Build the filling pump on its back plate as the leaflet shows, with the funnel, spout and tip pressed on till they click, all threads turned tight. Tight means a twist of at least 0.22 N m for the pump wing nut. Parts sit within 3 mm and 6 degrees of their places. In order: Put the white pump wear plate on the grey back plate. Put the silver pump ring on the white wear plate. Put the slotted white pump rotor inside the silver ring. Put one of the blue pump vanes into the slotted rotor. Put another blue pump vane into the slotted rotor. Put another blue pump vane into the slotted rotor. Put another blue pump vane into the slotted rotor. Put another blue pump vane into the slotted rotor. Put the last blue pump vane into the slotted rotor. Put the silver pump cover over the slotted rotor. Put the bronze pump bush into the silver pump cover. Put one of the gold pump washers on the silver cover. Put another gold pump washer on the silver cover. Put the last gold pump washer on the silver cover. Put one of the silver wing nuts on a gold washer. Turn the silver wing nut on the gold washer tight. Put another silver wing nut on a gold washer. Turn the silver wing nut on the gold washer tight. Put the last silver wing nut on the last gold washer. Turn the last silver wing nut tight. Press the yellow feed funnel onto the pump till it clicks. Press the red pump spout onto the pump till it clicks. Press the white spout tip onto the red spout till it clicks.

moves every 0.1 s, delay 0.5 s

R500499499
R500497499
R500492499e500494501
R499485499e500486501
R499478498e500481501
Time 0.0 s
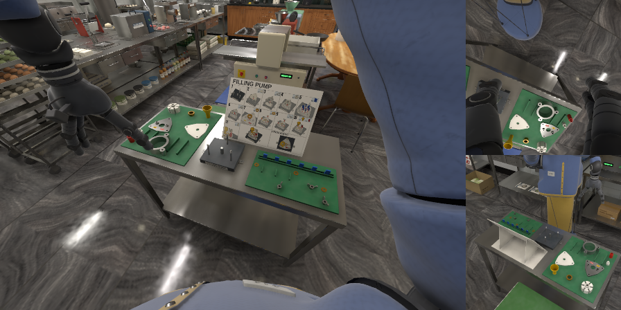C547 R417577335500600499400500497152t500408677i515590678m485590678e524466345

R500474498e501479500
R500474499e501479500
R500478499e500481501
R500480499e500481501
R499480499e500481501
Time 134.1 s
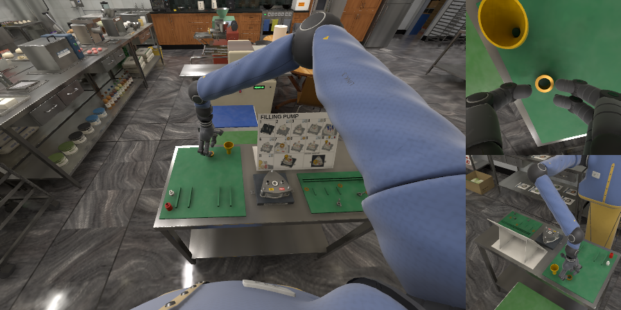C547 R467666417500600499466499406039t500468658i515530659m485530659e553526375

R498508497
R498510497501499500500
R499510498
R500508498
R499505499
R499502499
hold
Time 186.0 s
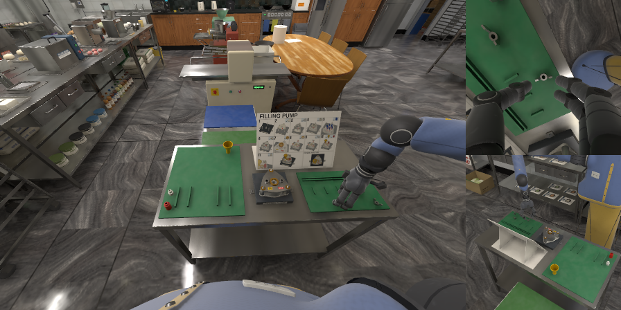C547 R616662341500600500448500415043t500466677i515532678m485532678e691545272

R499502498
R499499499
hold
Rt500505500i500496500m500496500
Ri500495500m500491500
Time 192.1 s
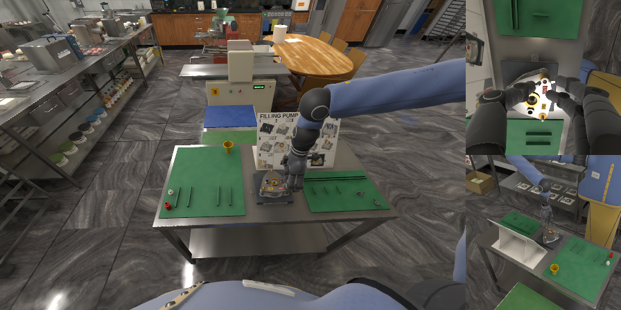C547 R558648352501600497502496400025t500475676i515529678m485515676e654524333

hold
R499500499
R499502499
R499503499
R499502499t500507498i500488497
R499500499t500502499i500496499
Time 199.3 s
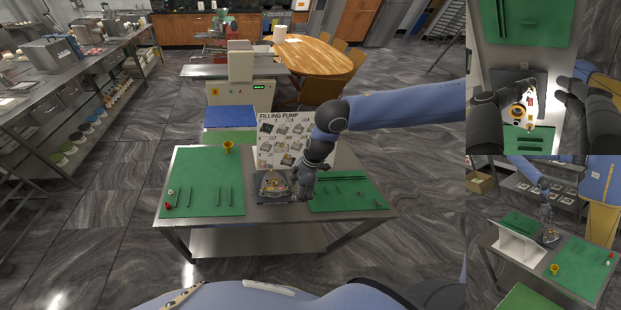C547 R565652343499600500504500400049t500461677i515533678m485533678e664529323

R484499510
R490499515t500498501
R497499517t500496501
R504499515t500495501
R510500513t500494501
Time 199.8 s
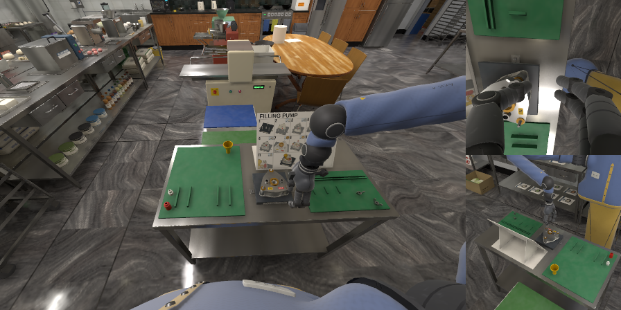C547 R559652338499600500503500400043t500468676i515533678m485533678e659528329

R514499507t500494501
R516499502t500495501
R515499495t500496501
R513499489e514501483
R508499484t500501500
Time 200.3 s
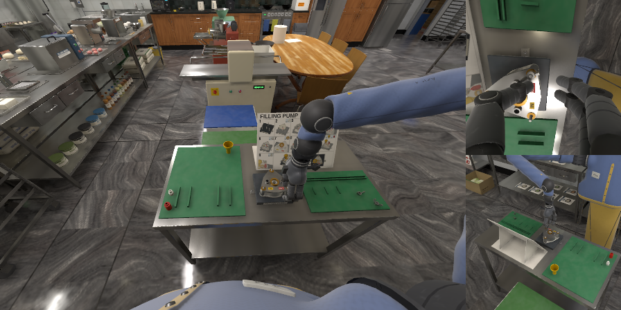C547 R556652345499600500504500400041t500469676i515533678m485533678e656527332

R502499482
R496499482t500504499
R490498485t500505499
R484498489t500506498
R480499495t500506498
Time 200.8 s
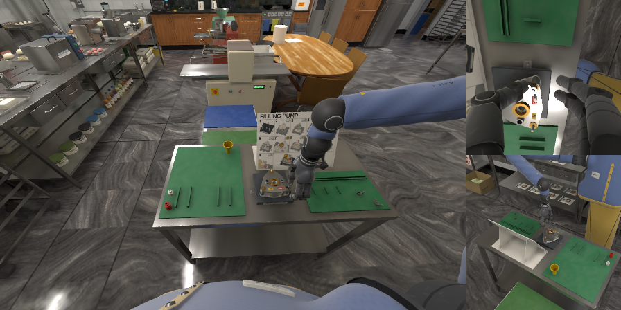C547 R564652345499600500504500400050t500461678i515533678m485533678e663529324

R480499502
R482499508t500501500
R488499513e493497507
R493499515t500497501
R497499510t500496502
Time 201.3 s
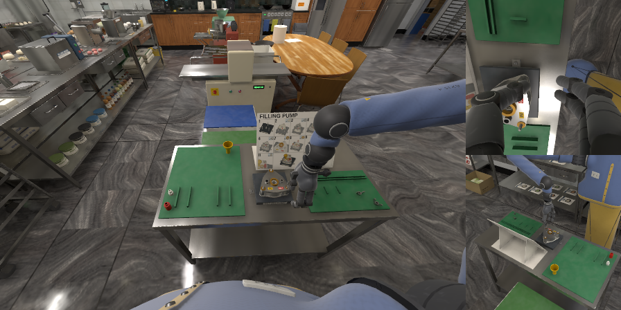C547 R562652338499600500503500400047t500464677i515533678m485533678e661529326

Rt500495502
Rt500494502
hold
Rt500495501
Rt500495500
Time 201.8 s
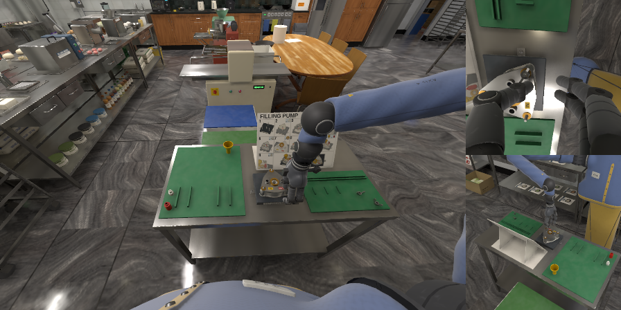C547 R555652342499600500503500400041t500470675i515533678m485533678e655527333

hold
hold
hold
hold
R503499505
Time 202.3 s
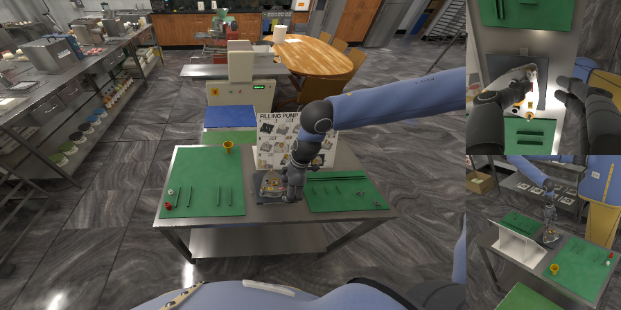C547 R555652343499600500504500400044t500466677i515533678m485533678e655527333

R507499511
R511499509t500498501
R512499504
R511499499
R509499497t500499500
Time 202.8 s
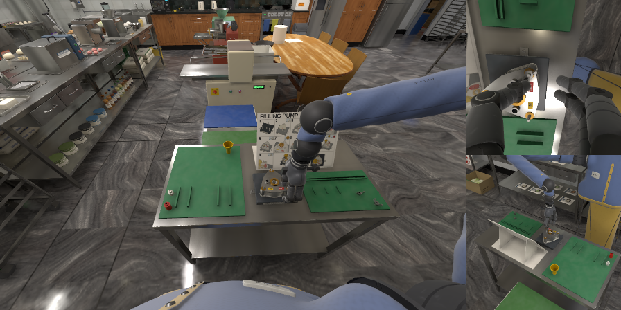C547 R555652343499600500504500400047t500464677i515533678m485533678e655527333

R508499497
R507499496t500501500
R506499497t500503499
Rt500505499
R503499498t500506499
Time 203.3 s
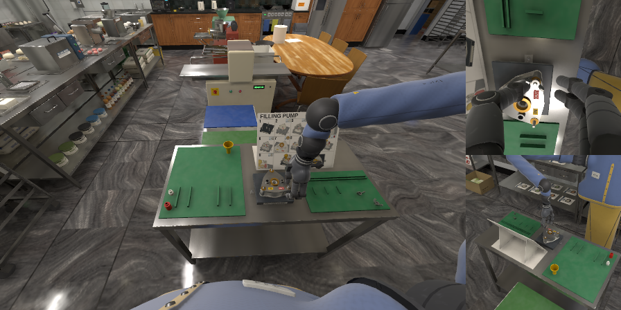C547 R560652347499600500504500400047t500463677i515533678m485533678e660528328

Rt500507499
Rt500508499
Rt500509498
Rt500509498
Rt500510498
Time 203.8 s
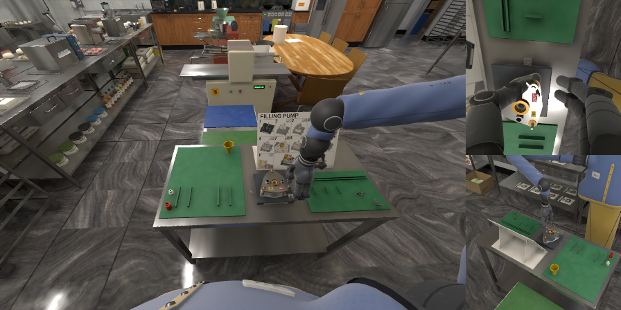C547 R562652346499600500505500400051t500460677i515533678m485533678e662529326

Rt500511498
Rt500511498
R503499496t500512498
R504499495
R504499495t500512497
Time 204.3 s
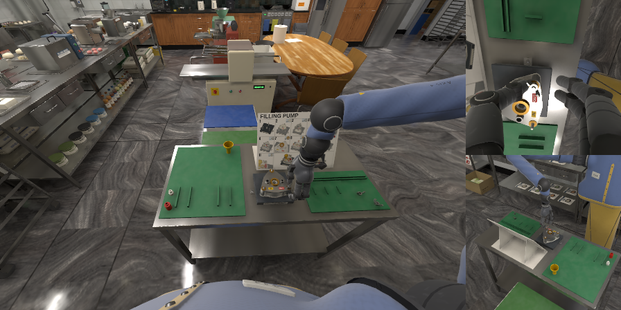C547 R562652346499600500505500400050t500461677i515533678m485533678e662529326

R504499495t500513497
Rt500514497
hold
Rt500515496
hold
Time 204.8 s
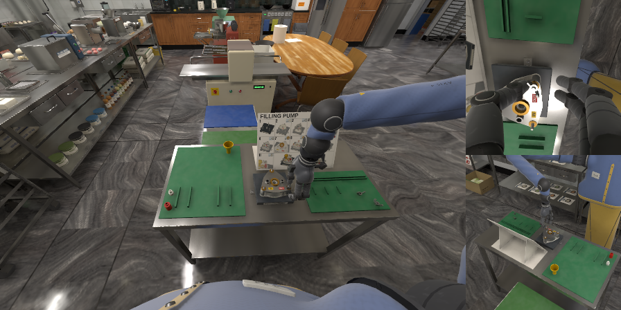C547 R563652346499600500505500400049t500462677i515533678m485533678e662529325

Rt500516496
Rt500516496
Rt500517496
hold
Rt500517496
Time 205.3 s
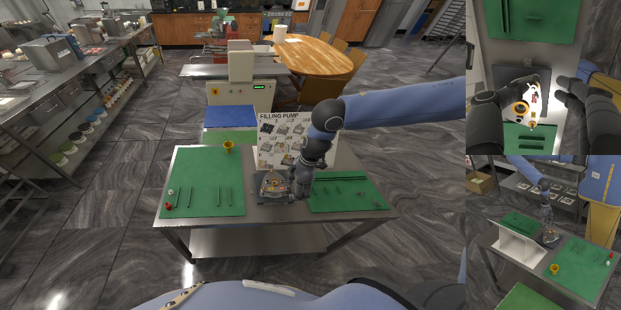C547 R563652346499600500505500400049t500462677i515533678m485533678e663529325

R500498500t500518496
R497498504t500518495e496497504
R495495504
R493492502t500512496
R494490499t500509497
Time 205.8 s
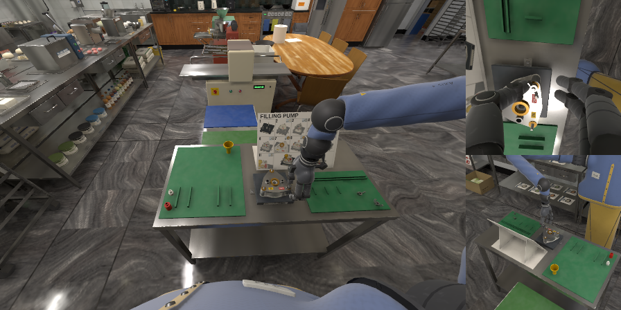C547 R563652346499600500505500400048t500463677i515533678m485533678e663529325

R497490498t500504499
R499491499t500496501
R499493500t500489503
Rt500488503
R498498499t500491502
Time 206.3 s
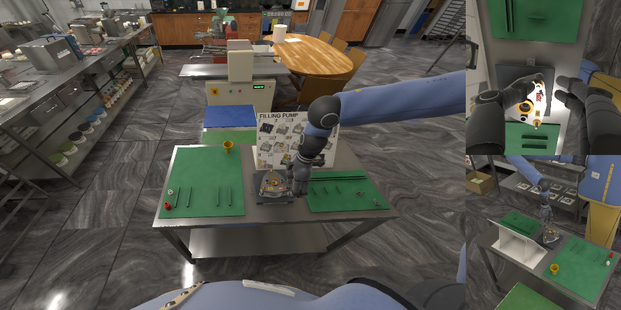C547 R561651348499600500504500400036t500474674i515533678m485533678e659527328

hold
hold
R499498499
R499494499e503496497
R499487499e503489497
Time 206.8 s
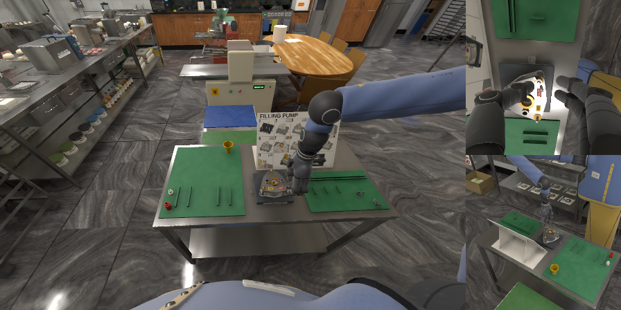C547 R561647349499600500504500400041t500470676i515533678m485533678e659525328

R499479499e503483497
R499474498e503479496
R499473499e503479496
R499476499e503481497
R499477499e503481497
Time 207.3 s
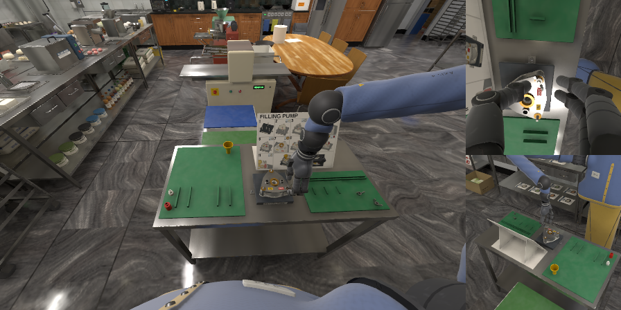C547 R560647348499600500504500400045t500465676i515533678m485533678e659525327

R499478499e503481497
R499478499e503481497
R499483499e502484499
R498490499e502491499
hold
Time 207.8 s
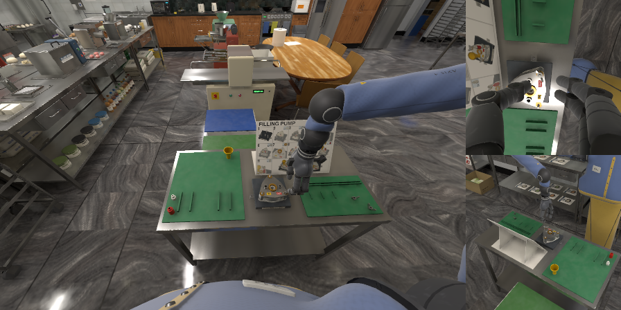C547 R561646348499600500504500400045t500465676i515533678m485533678e659525327

R499499498
hold
hold
R499497499i500499500m500499500
R503494499t500502500i500498500m500498500
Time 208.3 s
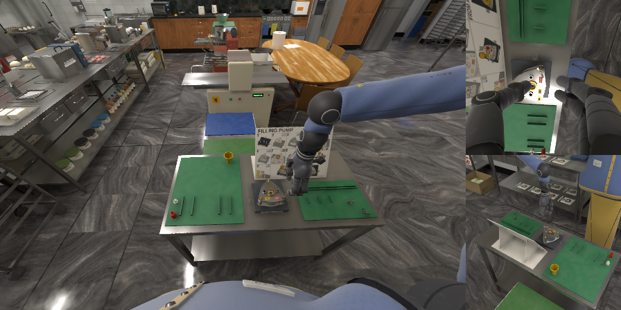C547 R560648349499600500504500400045t500465676i515533678m485533678e659525328

R509491498t500507499i500495499m500494499
R519493496t500503500i500498500m500498500
R530498495500499500500t500499500i500501500m500501500
R540504495t500497501e532512458
R545508495500499499500
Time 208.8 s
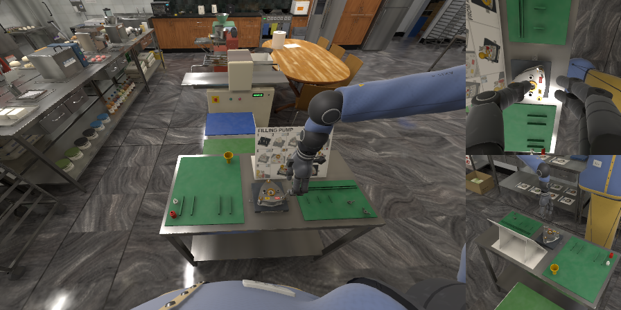C547 R561647348499600500504500400045t500465676i515533678m485533678e659525327

R548511495500498499500
R549514494m500501500
R549515494500499499500e527521449
R549515494500498499500e524519449
R549517494e522521449
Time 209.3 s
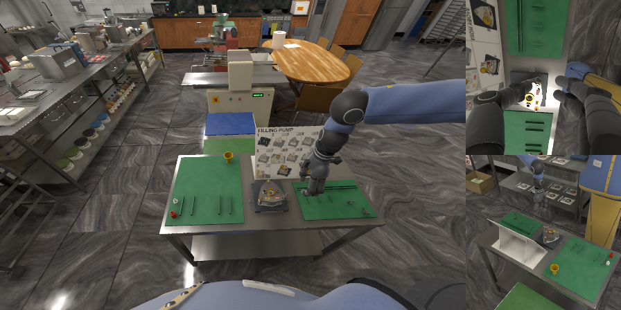C547 R577647347499600500505500400042t500467676i515532678m485531678e671527313

R548518494501498499500e518521451
R548519494
R548519494500499499500
R548519494500499499500
R547520495501498499500
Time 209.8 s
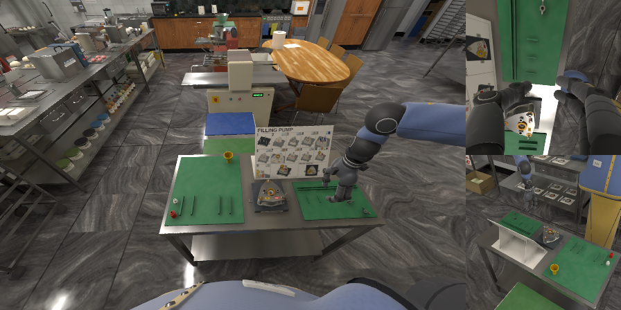C547 R604655344499600499508499400043t500467677i515532678m485532678e686538286

R546521495
R543521495500499499500
R539521495500499499500
R533519496501499499500
R525516497
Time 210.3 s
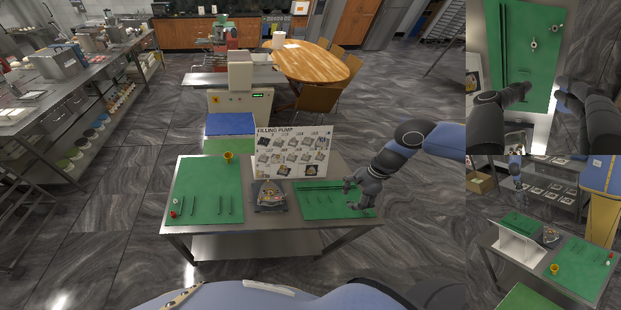C547 R631667342499600499511499401043t500467677i515532678m485532678e693549262

R518514497
R510510498
R505506499
R501503499
hold
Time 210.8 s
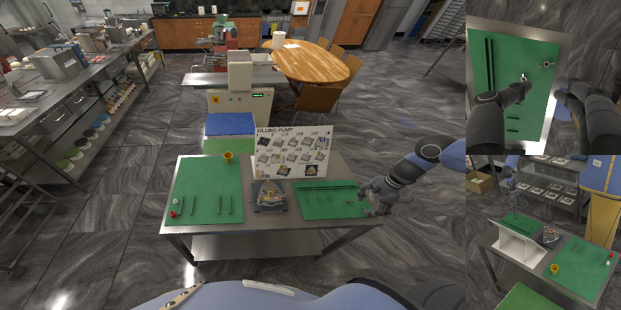C547 R653679340499600499513500401043t500467677i515532678m485532678e694554249

hold
hold
hold
R500503499500498500500
R501509499500497500500
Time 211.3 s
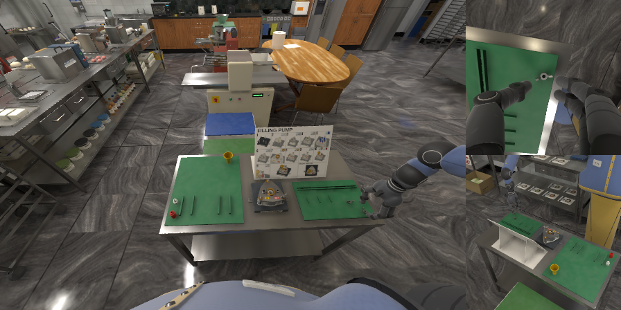C547 R658685339500600500513500401043t500467677i515532678m485532678e694555247

R500511500
R500510500501499500500
R499508499
R499505498
R499501499
hold
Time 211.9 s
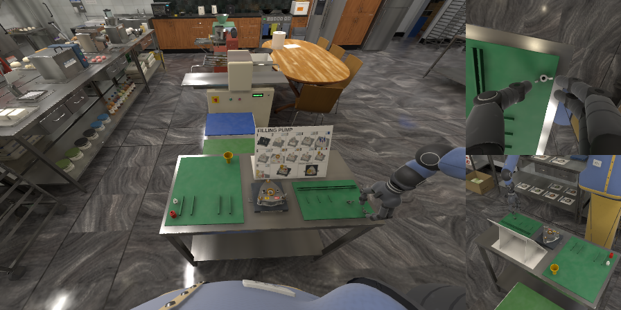C547 R658687339500600500516500401043t500467677i515532678m485532678e694555248

hold
Rt500505500i500492500m500495500
Ri500490500
Rt500505500i500496500m500495500
Rt500501500i500501500m500495500
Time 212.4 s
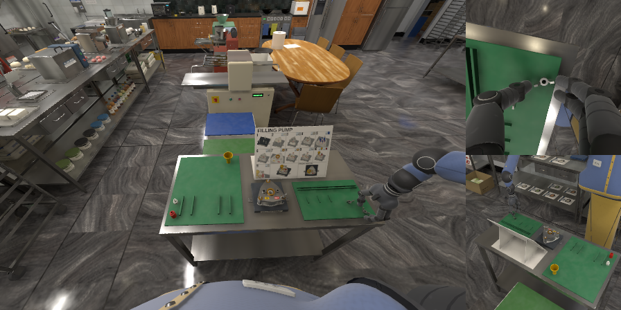C547 R658691340499600501517501401043t500467677i515532678m485532678e694555250

R499499499m500495500
Rt500503499i500496499m500499500
Rt500508498i500492498m500498499
Rt500512496i500489497m500495498
R499496499t500512496i500489497m500494498
R499493499i500488497
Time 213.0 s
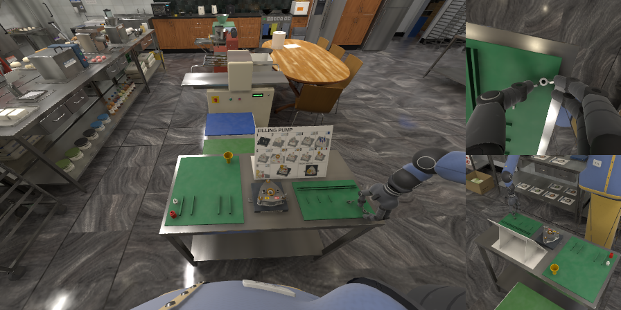C547 R658691340499600501517501401034t500470677i515528678m485525678e694555250

R498489499t500510497i500487497
R498487499i500486496
R499488499
R499490499
R499493499
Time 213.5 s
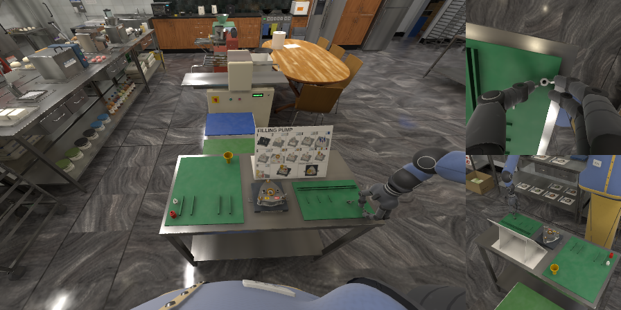C547 R658691340499600501517501401027t500474676i515528678m485519676e694555249

hold
hold
hold
R496493500
R490487501500502500500
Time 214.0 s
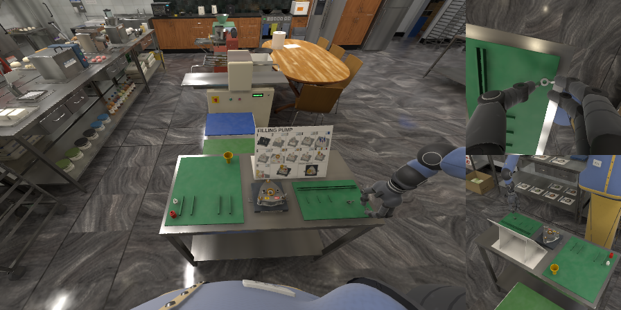C547 R658685340499600501517501401026t500474676i515529679m485518676e694555247

R481484504500505500500
R471483508499509500500
R462483512499514500500
R454484515499518500500
R450485515499521500500
R448486515500523501500
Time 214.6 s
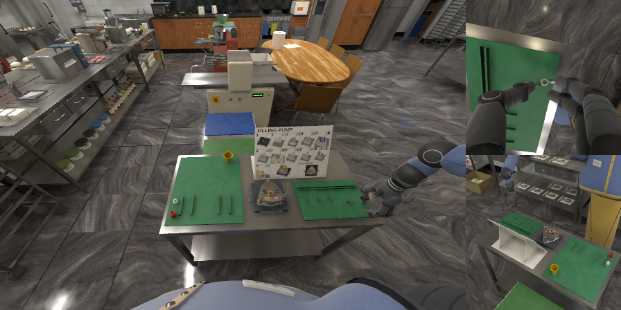C547 R656683340499600501515501401026t500474676i515529679m485518676e694555247

R447487516500524501500
R448488516499524501500e486491547
R449489516499525501500t500509498i500484496m500499500e484491547
R448490516499525501500e482492547
R446491515499525500500e480492549
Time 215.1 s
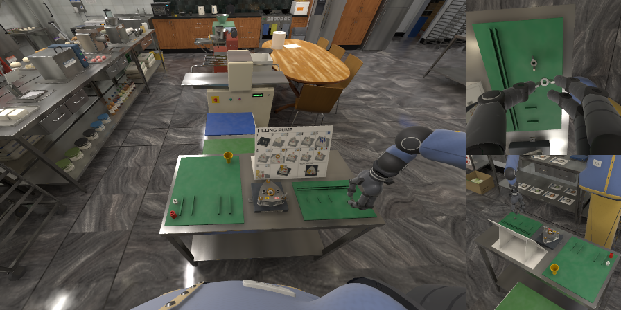C547 R636675347500600499487499401026t500474676i515529679m485518676e692551264

R447492516499525500500e478493548
R448493516500525501500e476496544
R447493516500525501500
R448493516499524501500
R447494516499524501500
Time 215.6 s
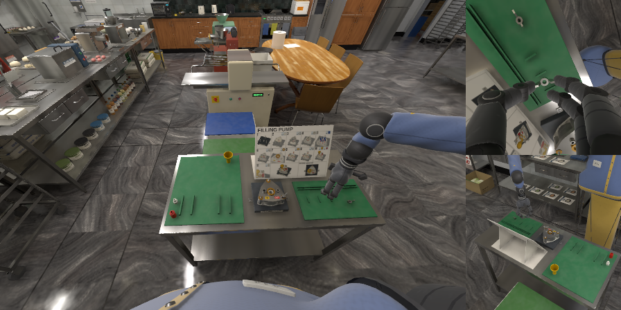C547 R607669356498600499444498417026t500474676i515528679m485518676e684546291

R447496516499524500500e466499543
R449498515499523500500e465499540
R453498513500520500500e469503533
R460500511500516500500e473504527
R468502509500512501500
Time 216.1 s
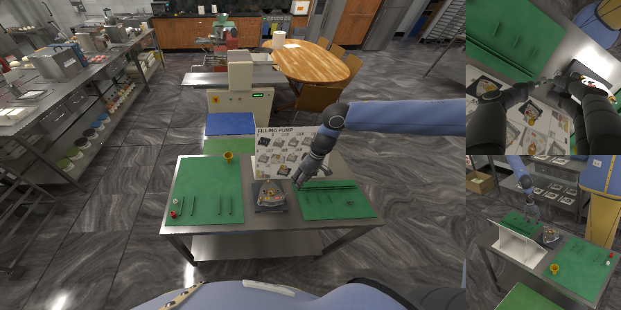C547 R579666365497600498412497452026t500474676i515528679m485517676e669544318

R475504507500508501500
R484506503500504501500
R491505501500502500500
R496502500
hold
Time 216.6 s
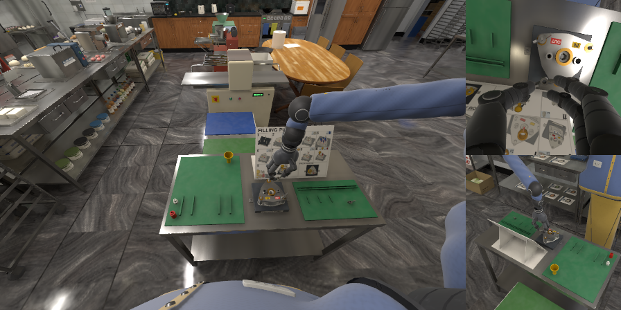C547 R554665374497600497401497490026t500474676i515528679m485517676e650543340

R499498499
hold
hold
hold
hold
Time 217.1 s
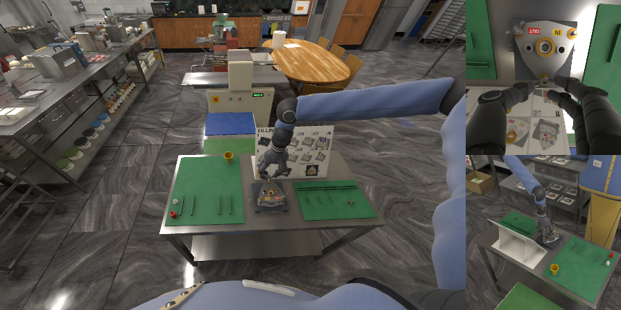C547 R546669376497600497400496499026t500474676i515528679m485517676e644546345

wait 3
R499501499
R499504499
R499504499
R499503499
R499502499
R499501499
R499500499
hold
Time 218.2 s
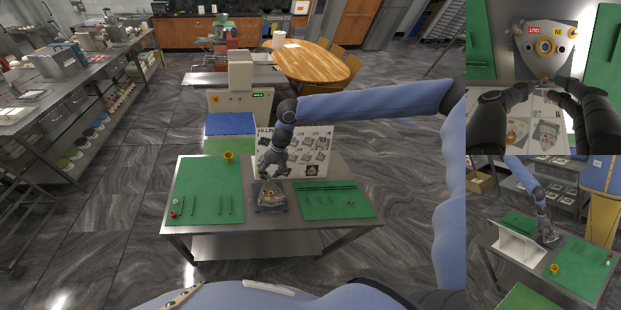C547 R546670376496600497400496498026t500474676i515528679m485517676e644547346

hold
hold
hold
R499500498
R499502498
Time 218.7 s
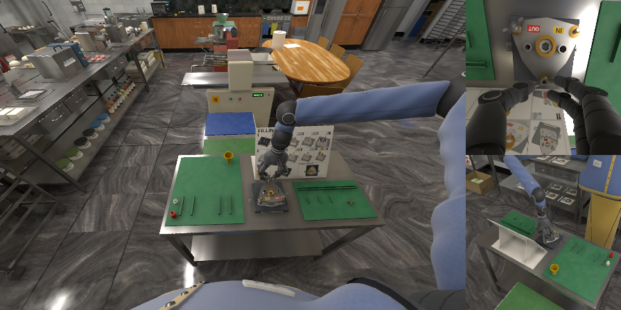C547 R546672376496600497400496498026t500474676i515528679m485517676e644548346

R499503499
R499503499t500507498i500488496
Rt500502499i500496499
Rt500499500i500501500m500501500
Rt500498500i500502500m500502500
Rt500497500i500503500m500504500
Rt500496500i500504500m500505500
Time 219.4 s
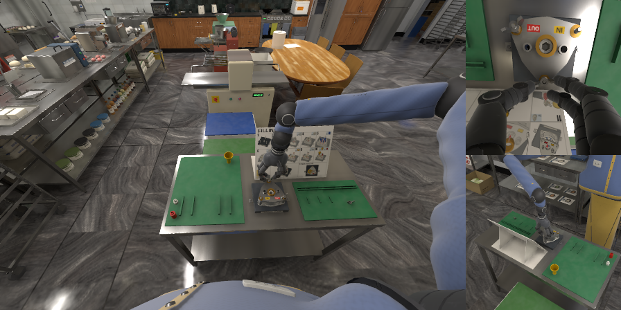C547 R546673376496600497400496499026t500474676i515528679m485517676e644549346

Rt500493500i500506499m500511501
R498498499t500495500i500503500m500511502
Ri500500499m500509502
Rm500505501
R498499500
R492498507502499498500
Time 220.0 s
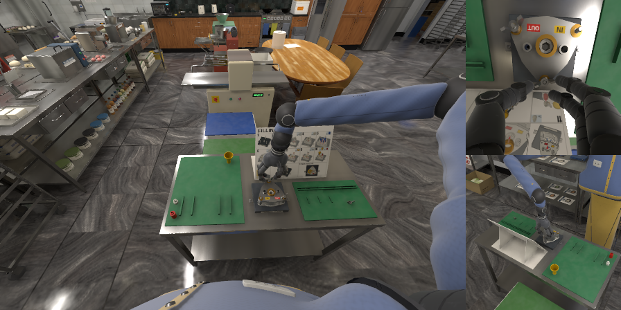C547 R546673376496600497400496498035t500469677i515533679m485522676e644549346

R485497513503498497500m500501500e479496515
R480498510e479496515
R480499503
R486500496
R494500493
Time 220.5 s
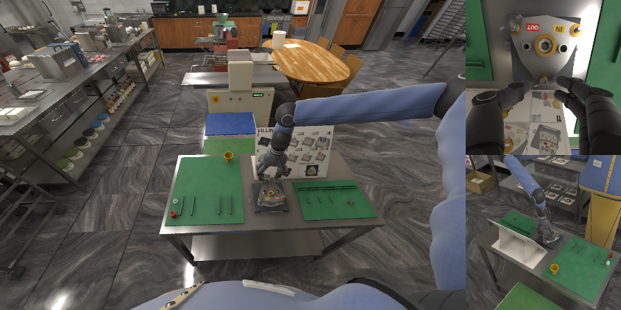C547 R545673377497600497400497498045t500465677i515534678m485533678e643549346

R504500492
R511499491
R511499488
R507499484
R501499482
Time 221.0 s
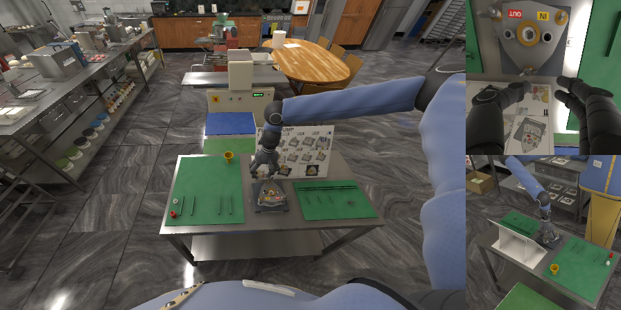C547 R537673380499600499400499497046t500465677i515534678m485533678e635547353

R495499482t500498500
R488499485
R483499490
R481499496t500502500e484500510
R481499503t500503500
